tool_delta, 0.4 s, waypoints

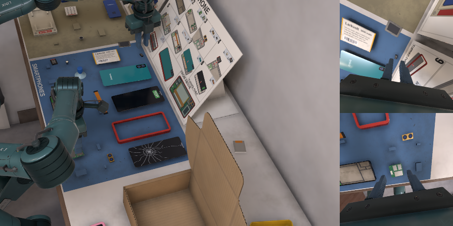R -187 1091 848, 0 100 -1, 41 -1 -91, 57. L -14 1095 1291, 0 100 0, 86 0 52, 18. Base. Camera 1151, 6 75 66, 100 -8 0

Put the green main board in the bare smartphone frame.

R496498548 L500500500500500500500 B500500500
